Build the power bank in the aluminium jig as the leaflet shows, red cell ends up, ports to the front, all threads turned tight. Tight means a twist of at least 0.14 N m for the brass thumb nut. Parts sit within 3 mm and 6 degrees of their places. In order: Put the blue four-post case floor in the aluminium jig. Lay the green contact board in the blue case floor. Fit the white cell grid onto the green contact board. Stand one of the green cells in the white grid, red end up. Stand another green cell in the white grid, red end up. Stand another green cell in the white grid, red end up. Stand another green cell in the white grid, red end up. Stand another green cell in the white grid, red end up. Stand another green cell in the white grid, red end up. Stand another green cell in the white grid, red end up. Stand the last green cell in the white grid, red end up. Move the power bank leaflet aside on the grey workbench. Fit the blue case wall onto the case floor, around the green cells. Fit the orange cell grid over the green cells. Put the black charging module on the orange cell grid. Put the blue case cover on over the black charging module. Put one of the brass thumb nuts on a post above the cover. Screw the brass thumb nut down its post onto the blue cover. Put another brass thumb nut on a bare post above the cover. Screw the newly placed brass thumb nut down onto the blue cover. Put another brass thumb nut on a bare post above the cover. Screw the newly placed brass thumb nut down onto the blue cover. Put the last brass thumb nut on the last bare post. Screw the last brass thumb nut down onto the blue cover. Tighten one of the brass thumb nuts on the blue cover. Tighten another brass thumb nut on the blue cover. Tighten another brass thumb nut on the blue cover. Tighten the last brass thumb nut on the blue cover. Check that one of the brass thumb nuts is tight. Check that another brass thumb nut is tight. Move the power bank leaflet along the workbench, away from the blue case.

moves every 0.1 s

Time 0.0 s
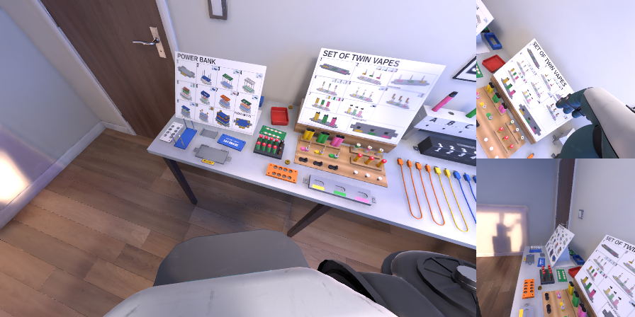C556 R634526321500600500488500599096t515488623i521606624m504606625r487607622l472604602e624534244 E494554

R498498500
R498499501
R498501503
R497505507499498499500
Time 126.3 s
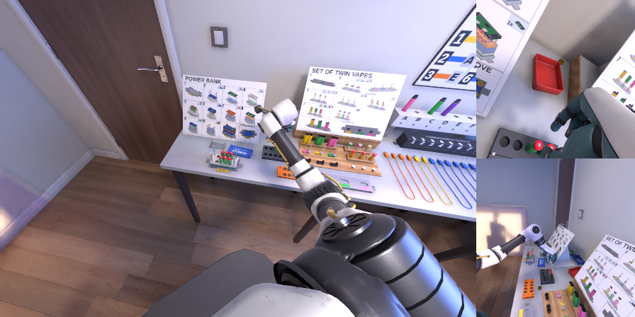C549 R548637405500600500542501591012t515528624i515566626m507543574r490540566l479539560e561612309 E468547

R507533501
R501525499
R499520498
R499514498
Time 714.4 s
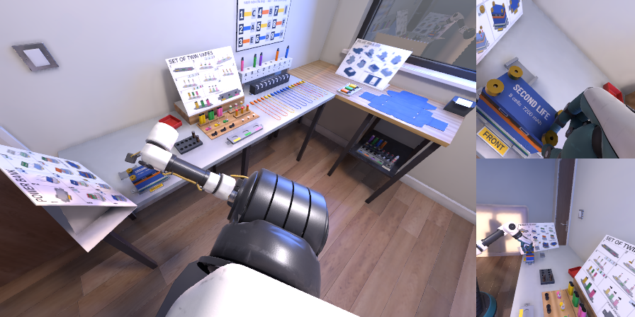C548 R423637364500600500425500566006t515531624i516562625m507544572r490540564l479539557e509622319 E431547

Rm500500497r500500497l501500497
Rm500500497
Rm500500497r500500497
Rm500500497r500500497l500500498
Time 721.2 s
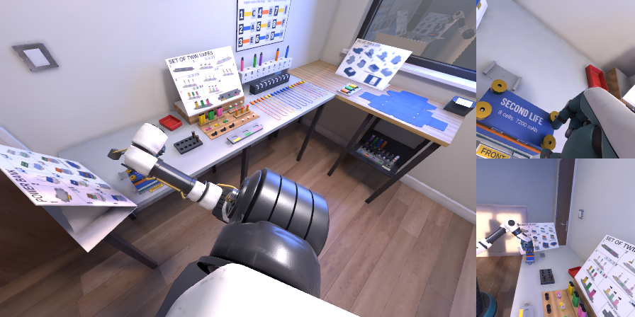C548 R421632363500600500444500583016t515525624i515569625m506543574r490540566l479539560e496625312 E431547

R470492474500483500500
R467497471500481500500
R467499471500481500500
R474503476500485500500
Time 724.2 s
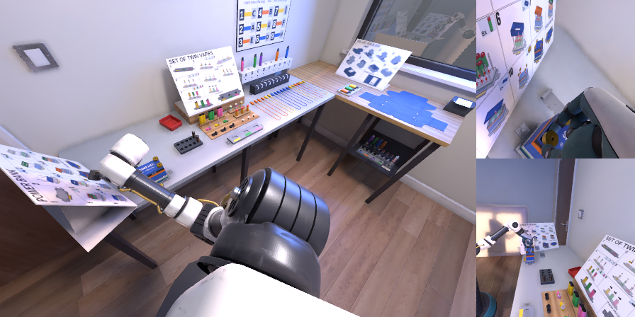C548 R403637348500600500418500557006t515531624i516561625m506544571r490540563l479539557e484626299 E431547

Rm500500497r500500497l501500498
Rm500500497l501500498
R500498499m500500497r500500497l500500498
Rm500500497r500500497l500500498
hold
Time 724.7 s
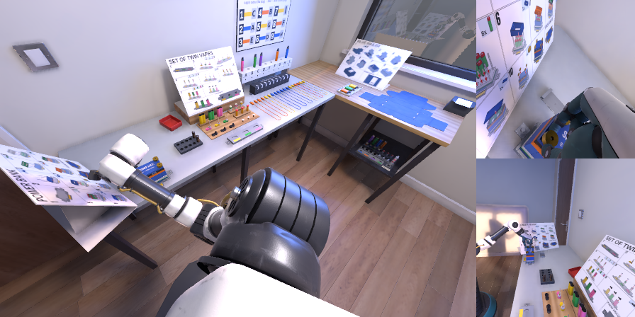C548 R403637348500600500418500557006t515531624i516561625m506544567r490540559l479540554e484626299 E431547

R500498499501503500500t502524491i503477490m500500497r500501498l500501498
R501498499501510500500t503532486i505470485m500500497l500501498
R501498499500516500500i506470485r499501498
R501498499500518500500t504533486i506469485m500501498r499501498l500501499
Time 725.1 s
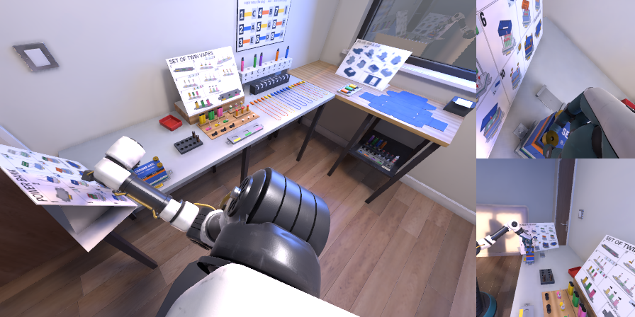C548 R403637348500600500425500567005t514532624i516561625m507544564r490541558l479541552e482626296 E431547

R501498499500515500500t506532486l500501499
Rr500501499
hold
Rt509533485i505470485r500502499
hold
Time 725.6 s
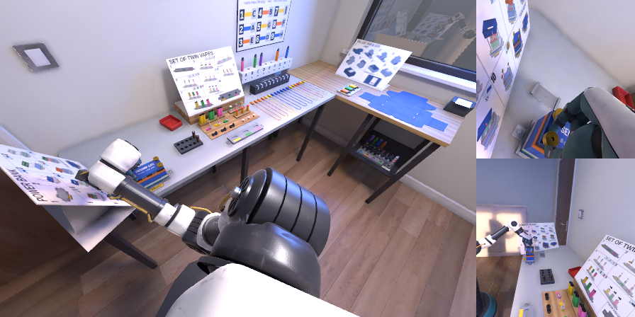C548 R403637348500600500435500576006t512532624i517560625m507545563r490542556l478542551e480626294 E431547

hold
R501498500500502500500
R501498500500503500500
hold
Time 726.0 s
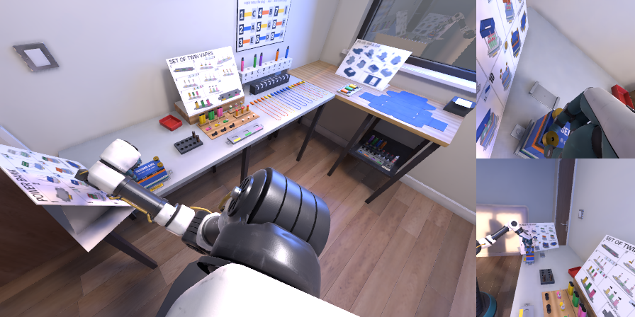C548 R403637348500600500436500577006t512532624i516560625m507545563r490543556l478542551e479626294 E431547

hold
Rt510533485
hold
hold
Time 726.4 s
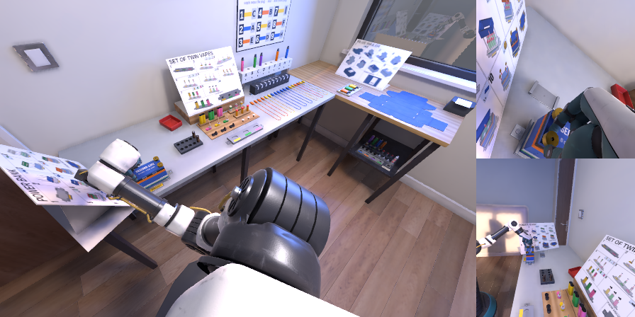C548 R403637349500600500437500577006t513532624i516560625m507545563r490543556l478542551e479626293 E431547

R501498499501502500500
R501498499501503500500
hold
R501498499
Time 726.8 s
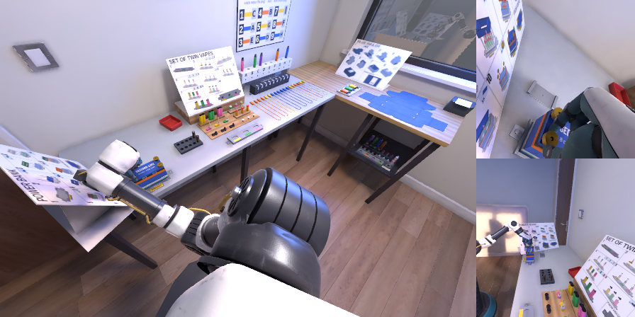C548 R403637349500600500438500579006t514532624i516560625m507545563r490543556l478542551e479626293 E431547

hold
Rt510534484i505471485
hold
hold
R501498499500506500500
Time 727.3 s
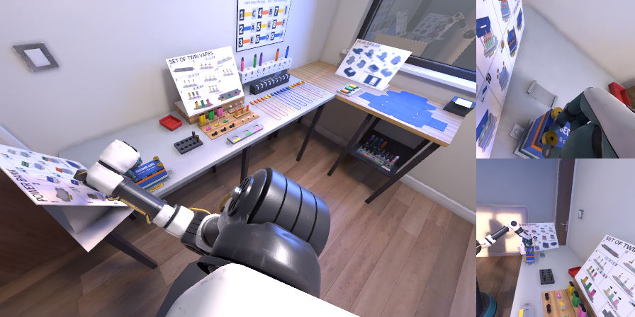C548 R403637349500600500438500579006t515532624i516560625m507545563r490543556l478542551e479626293 E431547

R501498499500511500500
hold
R500498499500503500500
R501498499500501500500
hold
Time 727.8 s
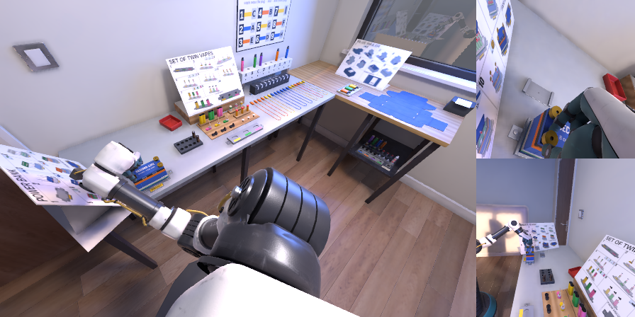C548 R403637349500600500446500584006t515532624i516560625m507545563r490543556l478542551e477626291 E431547

hold
R500498499500508500500
R500498499500514500500
R500498498500512500500
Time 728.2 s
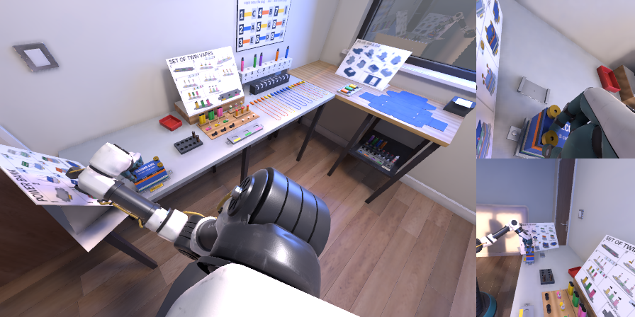C548 R403637349500600500455500589006t515532624i516560625m507545563r490543556l478542551e475625290 E431547

hold
hold
R501498499501505500500
R500498499501509500500
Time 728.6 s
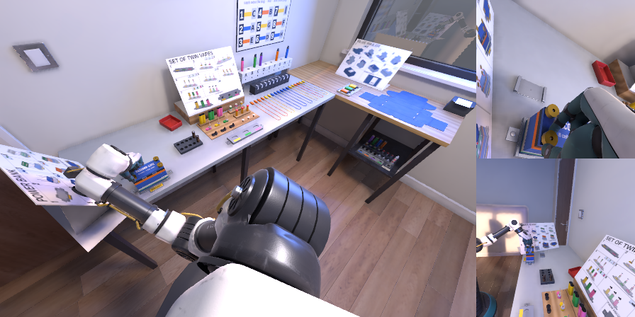C548 R403637348500600500462500593006t516532624i516560625m507545563r490543556l478542551e474625289 E431547

R500498499500508500500
hold
hold
R501498499500507500500
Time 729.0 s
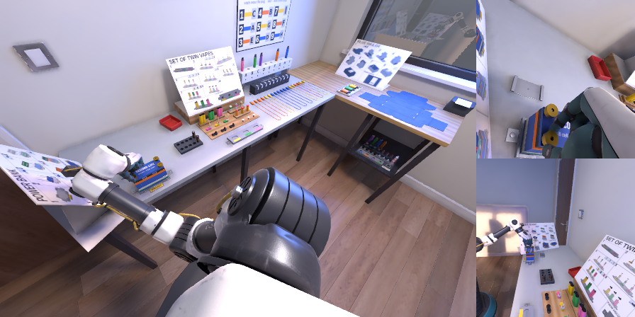C548 R403637349500600500468500595006t515532624i516560625m507545563r490543556l478542551e473624288 E431547

R501498499500512500500
R500498499501510500500
hold
R501498499
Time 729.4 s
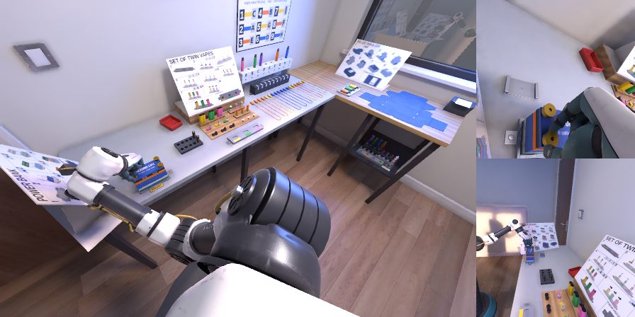C548 R404637349500600500478500598006t513532624i517560625m507545563r490543556l478542551e471623287 E431547

Rt512534484i505471486
hold
R501498499500501500500
hold
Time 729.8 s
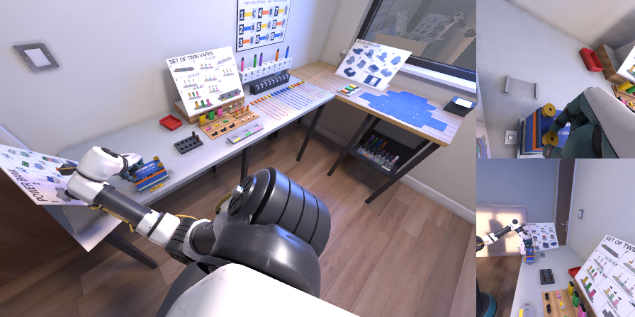C548 R404637349500600500478500598006t514532624i516560625m507545563r490543556l478542551e471623287 E431547

hold
R501498499500504500500
R501498499500506500500
R501498499500505500500
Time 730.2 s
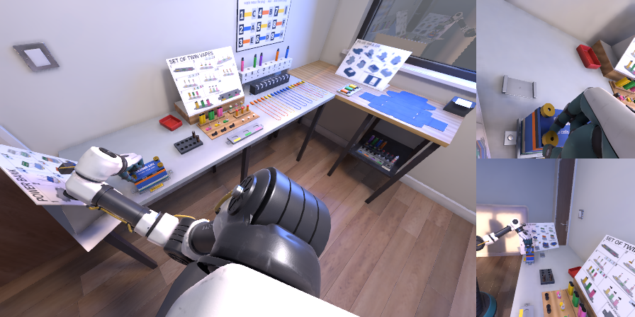C548 R404637349500600500483500598006t514532624i516560625m507545563r490543556l478542551e470623287 E431547

hold
hold
R501498499500504500500
R501498499500507500500
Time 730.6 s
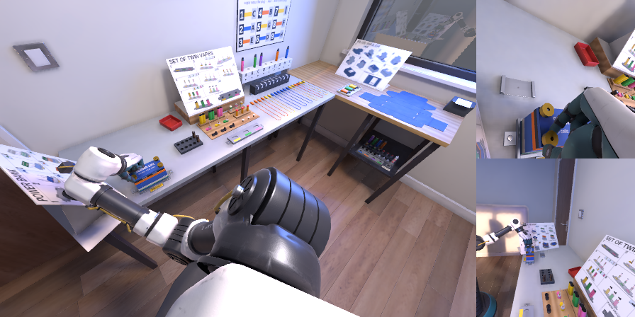C548 R404637349500600500486500599006t514532624i516560625m507545563r490543556l478542551e470623287 E431547

R501498499500506500500t512534484i506472487
hold
hold
Rt509527489i504478491
Rt503509498i501492498
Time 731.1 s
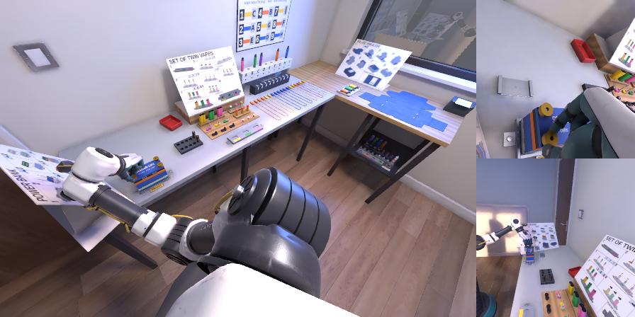C548 R404637349500600500489500599006t515532624i516561625m507545563r490543556l478542551e469622287 E431547

Rt500499500i500501500
Rt500497500i500503500
Rt501496500i500505500
Rt501494500i500507500m500498503r500498504l500499502
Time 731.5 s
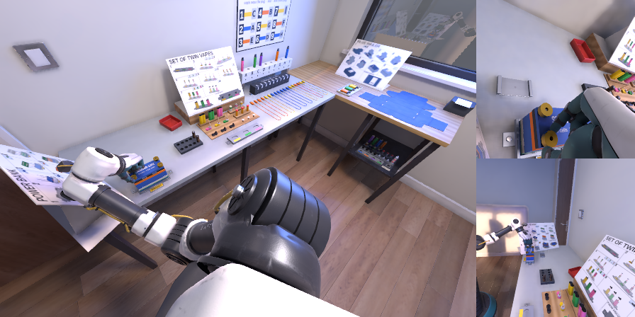C548 R404637349500600500490500599010t514529624i516563625m507545563r490543556l478542551e469622287 E431547

Ri500505500m500499504r500499503l501498505
Rt500498500i499502500m500499509r500498507l500499504
Rm500500506r500499504
R500496498t500501500m500500503l500500502
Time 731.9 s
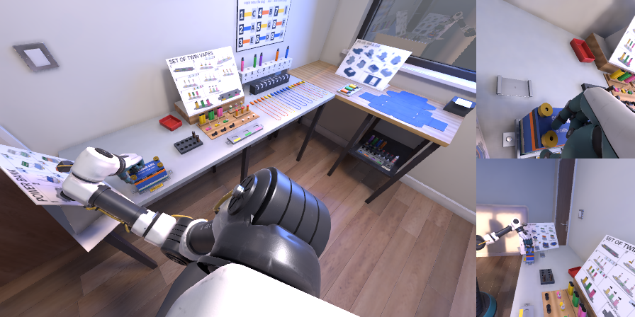C548 R404637349500600500490500600017t515524624i515569625m507543570r490541561l478540555e469622287 E431547

R500495498m500500502r500500502
R500495499m500500502r500500502
Rr500500502l500500502
R501498499m499500502r500500502
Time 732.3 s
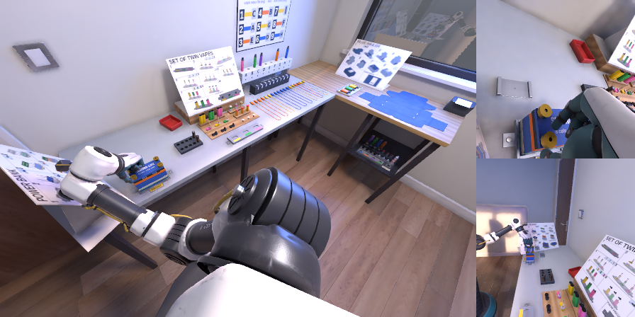C548 R403636349500600500490500600016t515525624i515569625m507543572r490541564l478540557e468622287 E431547

hold
Rl501500501
Rm500501501r500499501
hold
Rl500499501
hold
R500492499500499500500
R500481500500496500500
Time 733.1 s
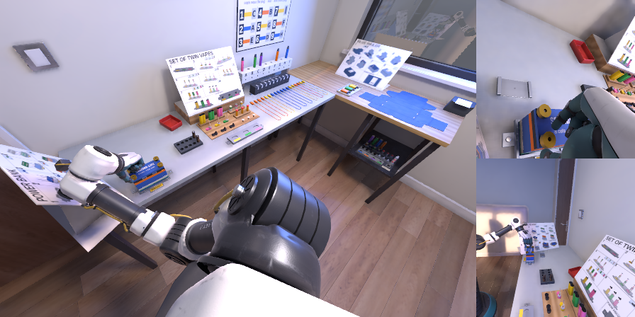C548 R403634348500600500489500599016t515525624i515569625m506544574r490540566l478539560e468622287 E431547

R498478501501491500500
R497487502501485500500
R497495503500482500500
R497498503500481500500
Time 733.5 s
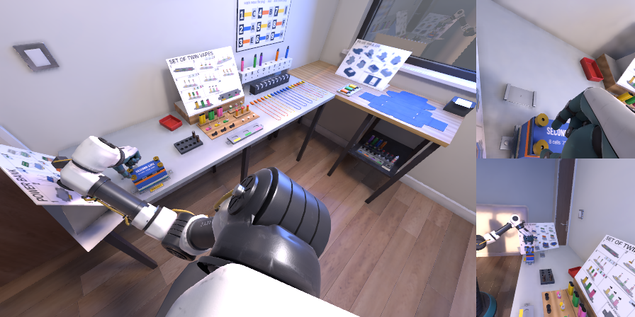C548 R402630350500600500468500595016t515525624i515569625m506544574r490540566l478539560e469621290 E431547

R497498503500481500500
R497499502500481500500
R497498503500481500500
R496498503500481501500
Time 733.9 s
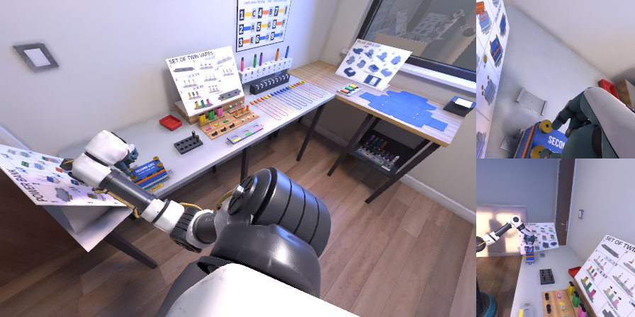C548 R401630352500600500444500583016t515525624i515569625m506544574r490540566l478539560e472622294 E431547

R496498503500482501500
R497498503500482500500
R497498503500481500500
R497498503500481500500
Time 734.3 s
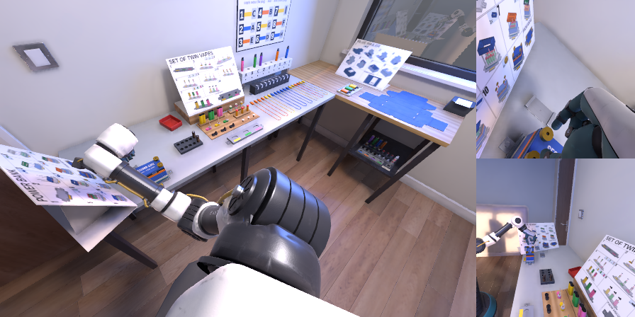C548 R399630353500600500424500565016t515525624i515569625m506544574r490540566l478539560e476622301 E431547

R497498503500481500500
R497498503500481501500
R497498502500482501500
R497498502500482500500
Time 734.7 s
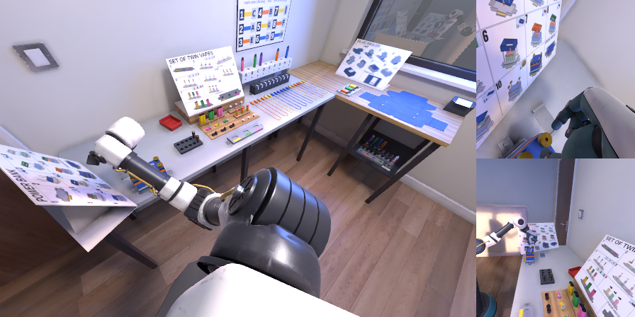C548 R397630355500600500409500542016t515525624i515569625m506544574r490540566l478539560e479620308 E431547

R497500502500484500500
R497505502500487500500
R499507501500492501500
hold
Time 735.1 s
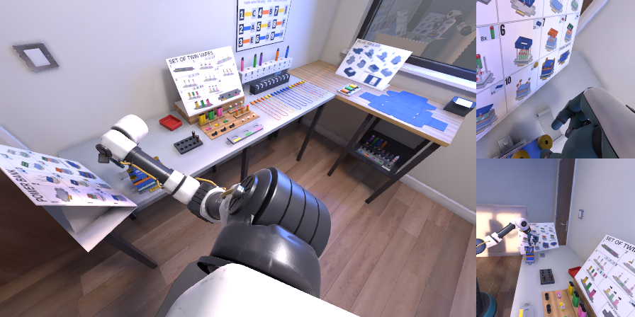C548 R396632356500600500404500527016t515525624i515569625m506544574r490540566l478539560e480619312 E431547

hold
hold
R500499499500506500500
R500500499500511500500
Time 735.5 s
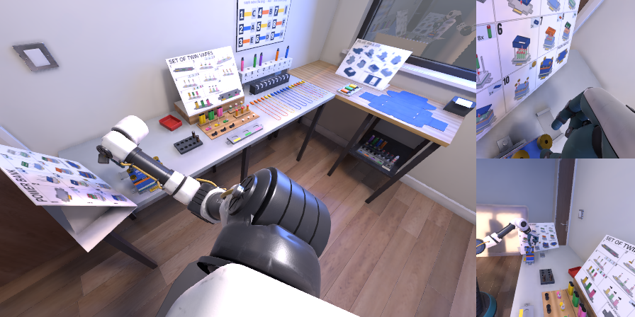C548 R396633356500600500405500532016t515525624i515569625m506544574r490540566l478539560e481619312 E431547

R500501499500514500500
R501501499500515500500
R501502499500515500500
R501502499500513499500
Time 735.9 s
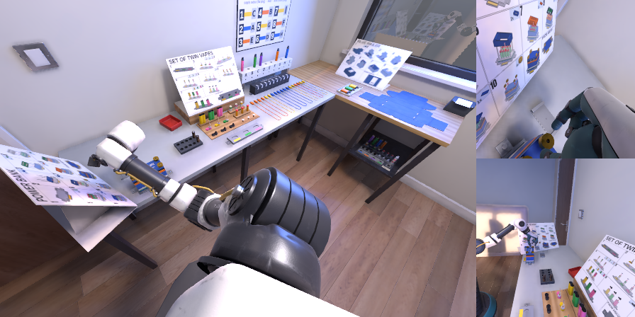C548 R396634356499600500414500551016t515525624i515569625m506544574r490540566l478539560e479621308 E431547

R501504499500508499500
R501505499
R501504499
hold
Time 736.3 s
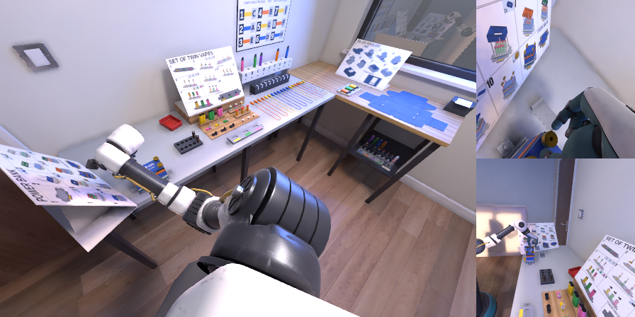C548 R397636356500600500416501555016t515525624i515569625m506544574r490540566l478539560e478621306 E431547

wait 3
R500499499
R500500500t500504500i500495500
hold
Rt500504500
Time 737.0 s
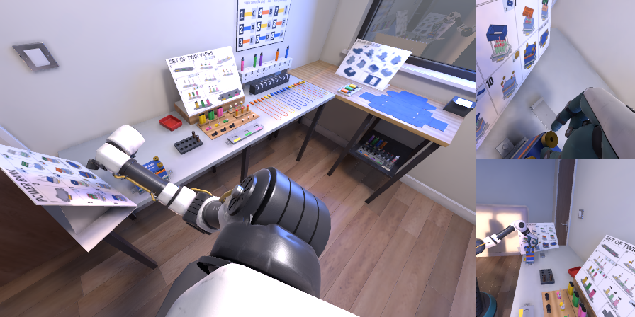C548 R396637357500600500416500554014t515527624i515567625m506544574r490540566l478539560e478621306 E431547

Rt500504500i501495500
Rt500499500i501495500
hold
Rt500502500i500499500
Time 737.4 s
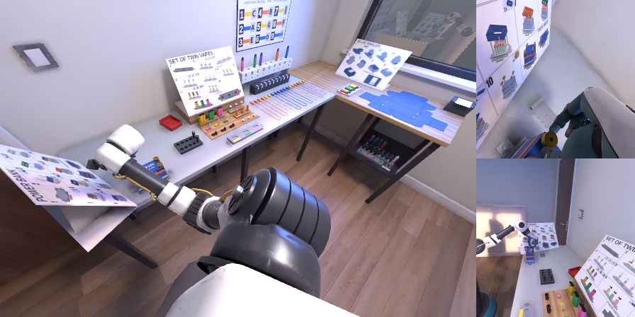C548 R396637357500600500416500554010t515528624i516562626m506544575r490540566l478539560e478621306 E431547

Rt501509498i501493498m500500498r500501499l501500499
Rt501515496i502487495m500500497r500500497l501500497
Rt501518495i502483494m500500497
Rm500500497r500500497l501500497
Rt501517495i503484494m500500497r500500497l501501497
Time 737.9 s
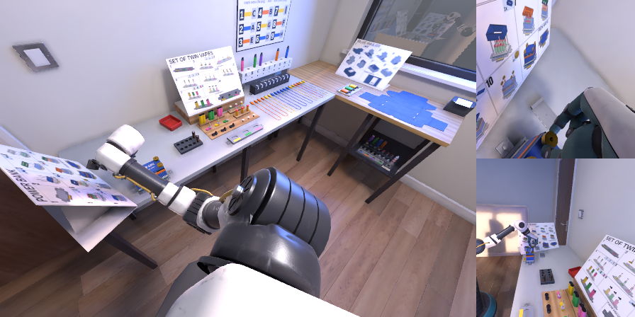C548 R396637357500600500416500554007t515530624i516560625m506544572r490540564l479539557e478621306 E431547

Rm500500497r500500497
Rm500500497r500500497l500500498
Rm500500497r500500497l500500498
hold
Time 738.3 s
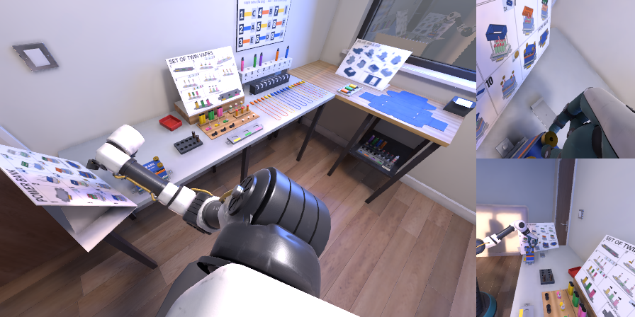C548 R396637357500600500416500555007t515530624i516560625m506544567r490540559l479540553e478621306 E431547

R500498498501504500500t503526490i504476489m500500497r500501498l500501498
R501498498501511500500t504533485i506469484m500500497
R501498499500516501500t504534485i506469484
R501498499500518501500i507468483m500501498r499501499l500501499
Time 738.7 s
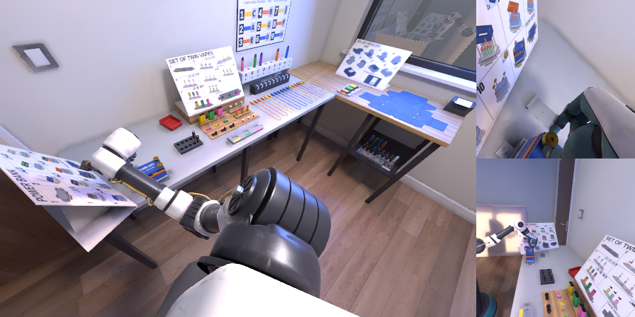C548 R397637357500600500426500567006t513531624i516560625m506544564r490541558l479540552e477622303 E431547

R501498499500514500500
hold
Rt509533485i506468484r500501499l500501499
R501498500501501500500
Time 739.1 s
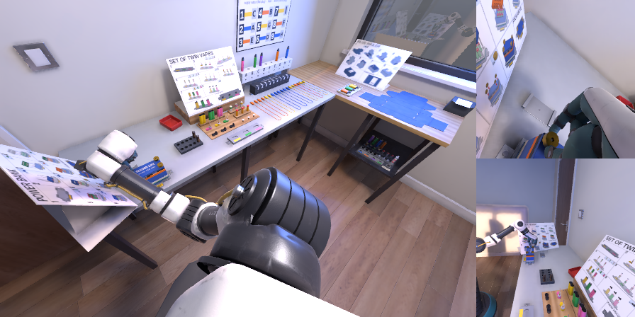C548 R397637357500600500433500574006t511531624i516560625m506545563r490542557l478542551e475622300 E431547

hold
hold
Rt510534485r500501499
R501498500
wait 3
R502498500500501500500
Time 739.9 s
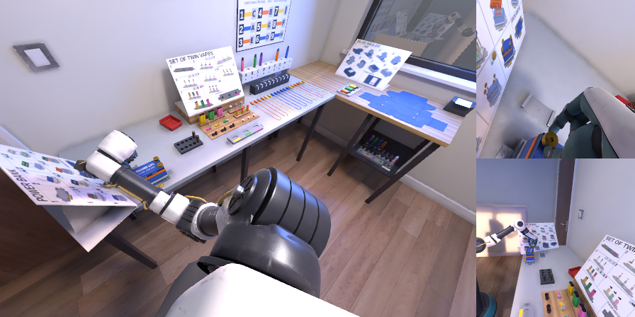C548 R397637357500600500433499574006t512531624i517559625m506545563r490543556l478542551e475622300 E431547

Rt511534484
hold
R501498499500501499500
hold
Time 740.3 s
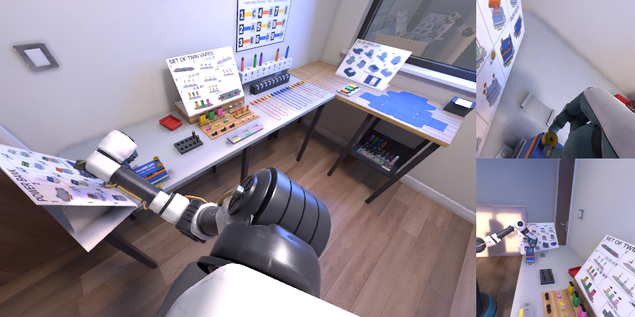C548 R397637357500600500434500575006t513531624i517560625m506545563r490543556l478542551e475622300 E431547

hold
R501498500500501500500
R502498500500502500500
Rt511534484i505469484
hold
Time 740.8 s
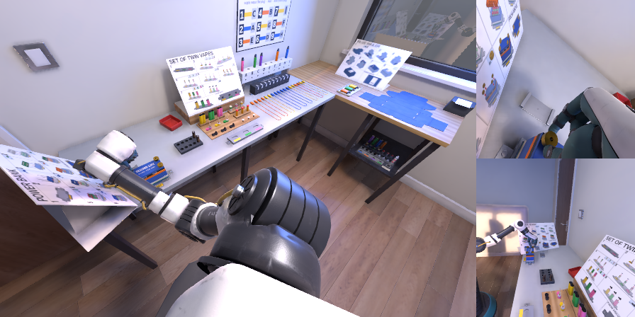C548 R397637357500600500435500576006t513531624i517560625m506545563r490543556l478542551e475622300 E431547

R501498499
hold
Rt512534484
hold
hold
hold
hold
hold
Rt513535484
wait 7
Rt508519494i502484494
Rt499500500i500499500
Rt500498500i500502500
Rt500496500i499504500
Rt501494500i499507500m500499503r500499502l500499501
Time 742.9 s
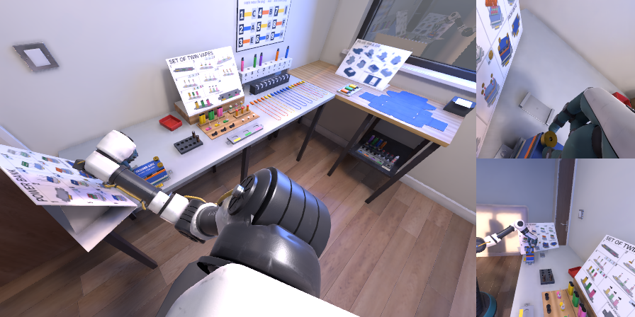C548 R397637357500600500435500576011t513528624i517563626m506545563r490543556l478542551e474622300 E431547

Rt502495500i499507500m500499506r500498506l501497503
Rt502498500i499504500m500498508r500498506l500499504
Rm500499507r500497504l500499503
R500497499m500500505r500500504l500499506
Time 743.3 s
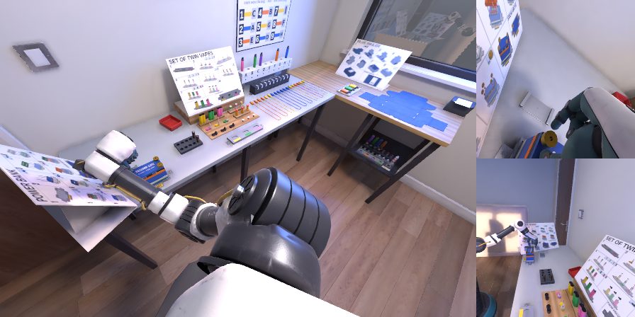C548 R397637357500600500435500576017t515524624i516569626m506543571r490540562l478540554e474622300 E431547

R501495499t500501500m500500502
R501495499m500500502r500501504
Rr500500502
Ri499500500
